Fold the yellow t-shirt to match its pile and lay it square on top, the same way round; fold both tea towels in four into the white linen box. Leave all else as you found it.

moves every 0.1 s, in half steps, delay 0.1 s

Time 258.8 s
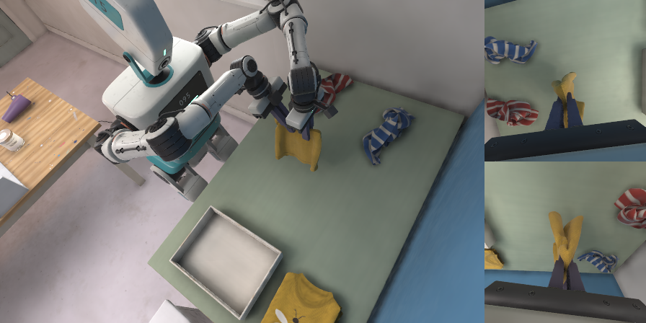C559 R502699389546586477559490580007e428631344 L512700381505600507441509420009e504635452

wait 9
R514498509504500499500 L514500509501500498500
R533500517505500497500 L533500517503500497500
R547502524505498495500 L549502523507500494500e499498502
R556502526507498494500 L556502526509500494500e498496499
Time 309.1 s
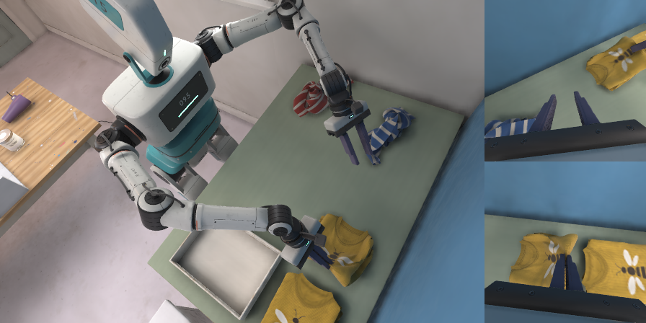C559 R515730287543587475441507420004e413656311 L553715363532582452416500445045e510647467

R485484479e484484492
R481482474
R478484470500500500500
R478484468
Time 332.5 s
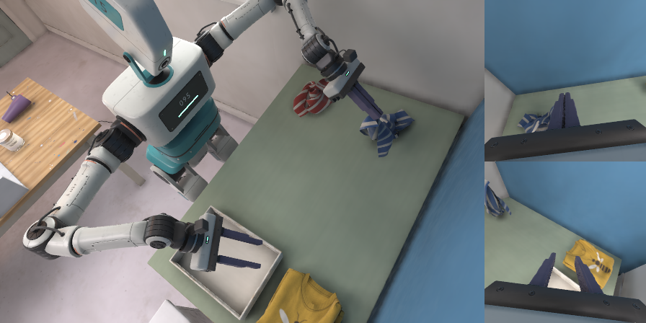C559 R470694291575565493490500400048e344653296 L562679380563561452440500420003e504635486

R503482530499482488500 L480432503491500490500
R501482531499482486500 L480432501491500488500
R501482531501484485500 L480432501493500487500e487480513
R501482531503486487500 L477432499491500490500e486480512
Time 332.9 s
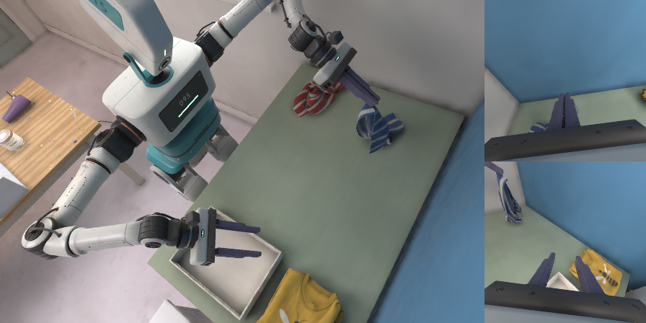C559 R470690297582557503503500400051e340656297 L557664381568552449440500420003e501632490

R503482530503484487503 L477434499491500490500e488484509
R503482530503484487500 L475434500491500488500e488486509
R501484531503484487500 L475432498491500488500
R502484533503484487500 L475434498491500488500
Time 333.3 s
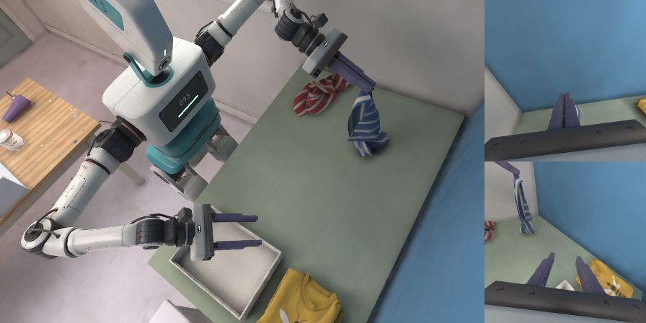C559 R471686304586549514515502401054e338658297 L552649380572542446440500420003e498629492

R503482530503484487500 L475434498491500488500
R501482531503484487500 L473434498491500488500
R501482531503484487504 L470434497491500490500
R502484533503484487500 L470432497491500490500e485476499
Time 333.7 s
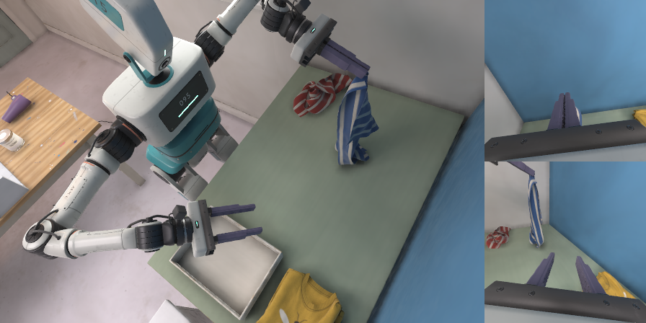C559 R471682311588539526527502404054e337660297 L545634380576532443440500420003e496625492

R502484533503484487505 L472434496491500488500e484476500
R502482533503484485500 L470434497491500488500
R503484530503486487500 L470436497491500488500
R502486524503488489500 L477448497493500489500
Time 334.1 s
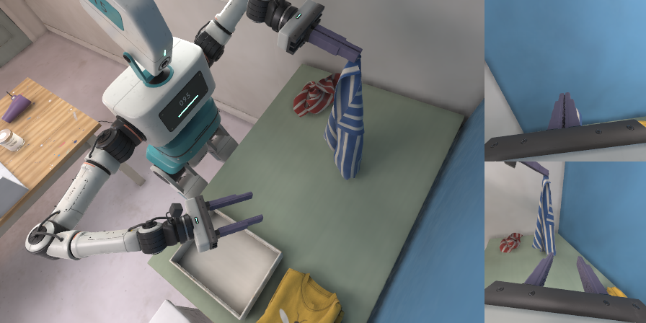C559 R472679318588530537538500408059e337662297 L539620379578521441440500420003e493621492

R500490518502490491500 L483464498494500493500
R500496510 L491480498
hold
hold
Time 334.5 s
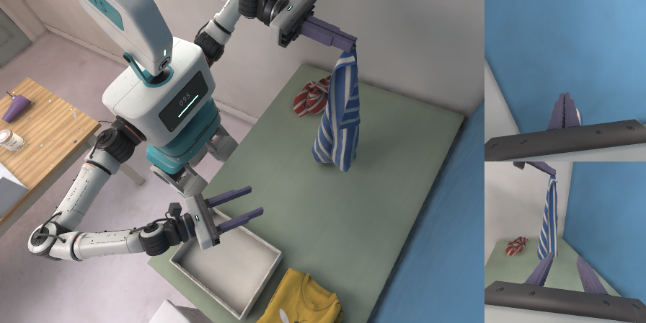C559 R472677321588526541542500409059e338663297 L536614379579517441440500420003e492619491

hold
hold
hold
hold
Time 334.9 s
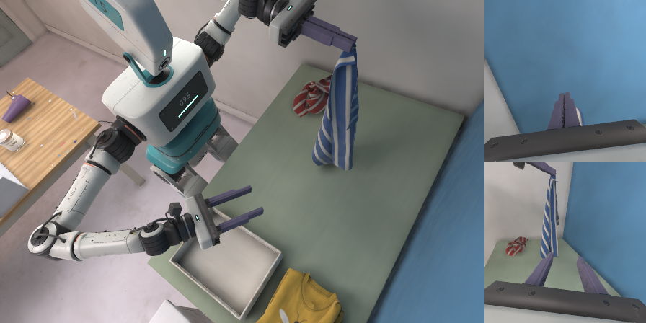C559 R472677321588526541542500409059e338663297 L537614379579517441440500420003e492619491

hold
hold
hold
hold
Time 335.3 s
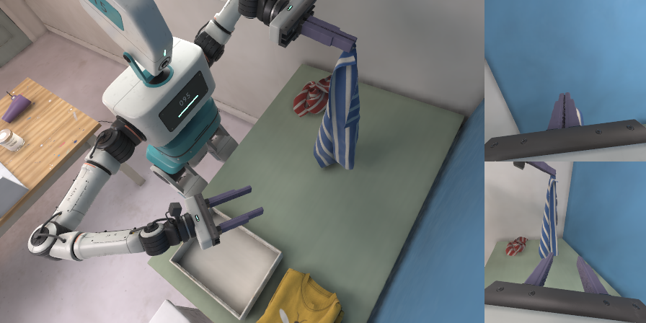C559 R472677321588526541542500409059e338663297 L537615379579517441440500420003e492619491

hold
hold
hold
hold
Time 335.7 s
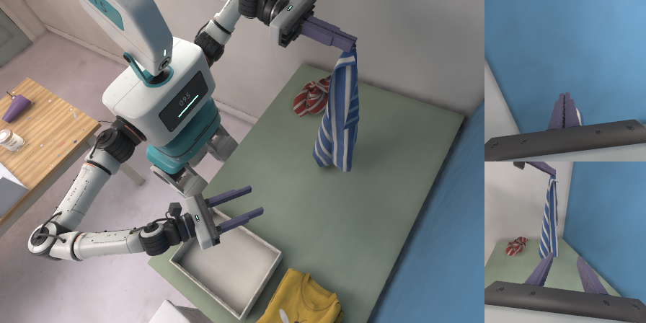C559 R472677321588526541542500409059e338663297 L537615379579517441440500420003e492619491

hold
hold
hold
hold
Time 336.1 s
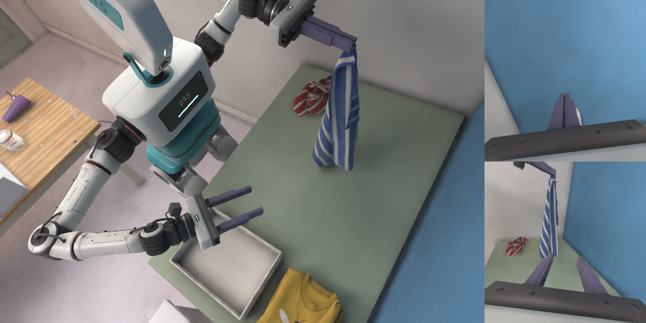C559 R472677321588526541542500409059e338663297 L537615379579517441440500420003e492619491

hold
hold
hold
hold
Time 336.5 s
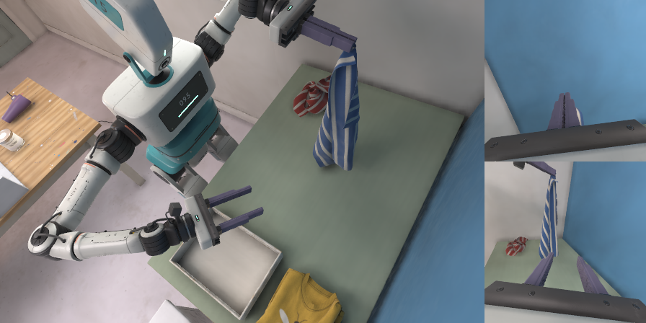C559 R472677321588526541542500409059e338663297 L537615379579517441440500420003e492619491

hold
hold
hold
hold
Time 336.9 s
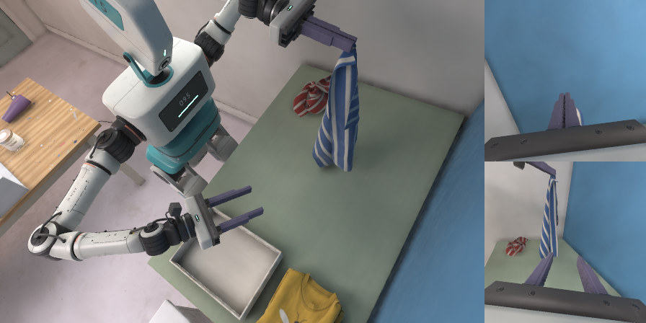C559 R472677321588526541542500409059e338663297 L537615379579517441440500420003e492619491

hold
hold
hold
hold
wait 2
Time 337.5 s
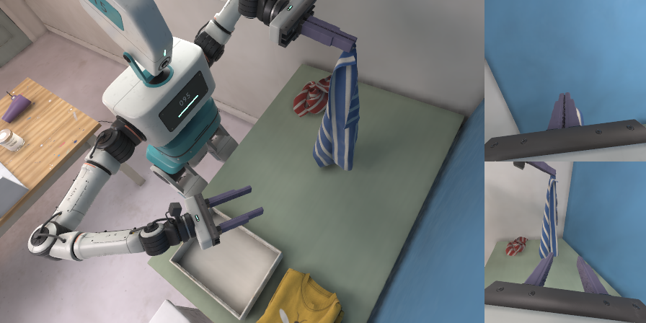C559 R472677321588526541542500409059e338663297 L537615379579517441440500420003e492619491

hold
hold
R501500504500498500500 L496500499500504500500
R504500509500496500500 L490498500500510500500
R508500515501496498500 L484496502500516500500
